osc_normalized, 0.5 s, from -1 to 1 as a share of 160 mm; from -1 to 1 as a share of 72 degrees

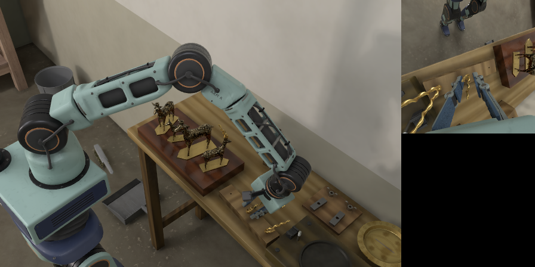R 406 -343 64, 6 40 -91, 16 90 41, 29. Base. Camera -243 -759 1081, 52 50 -69, 69 -72 0

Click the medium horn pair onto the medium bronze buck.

[0.003, 0.018, -0.044, 0.000, 0.000, 0.000, 0.71, 0.000, 0.000, 0.000]
